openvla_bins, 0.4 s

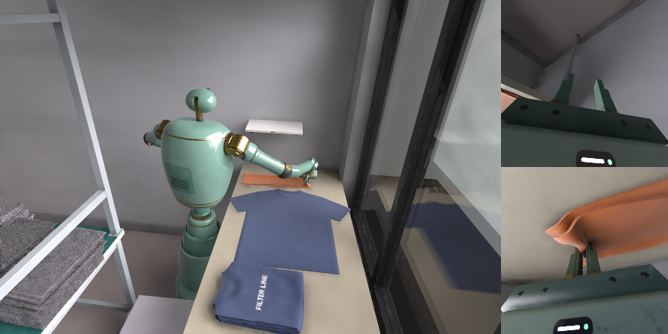R 386 98 2078, -1 54 84, -99 -12 7, 9. L -327 30 2166, 34 69 64, -56 -40 73, 39. Base. Camera 1877, 1 -88 -47

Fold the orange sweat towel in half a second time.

127 128 128 128 128 128 11 128 128 128 128 128 128 90 128 128 128
